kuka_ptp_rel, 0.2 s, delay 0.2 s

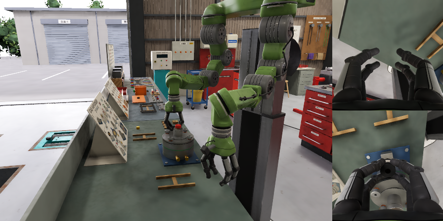R joints -16 -37 73 65 136 126 2, 403 -107 105, 0 0 -100, -86 51 0, 9, tips 19 -12 146, 18 13 146, -18 14 146, -18 -13 146. L joints 20 -3 62 36 141 118 -139, 514 354 100, -1 0 -100, 18 -98 0, 37, tips 19 27 146, 18 -26 147, -18 -26 147, -18 27 146. Torso joints 847. Base. Camera 990 839 519, -48 -83 -28, -87 50 -1

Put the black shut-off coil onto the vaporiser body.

R: PTP_REL {A1 -0.10, A2 0.78, A3 -1.93, A4 -0.14, A5 1.19, A6 -2.02, A7 1.29}
R: GRIP(0.0)
L: GRIP(37.5)
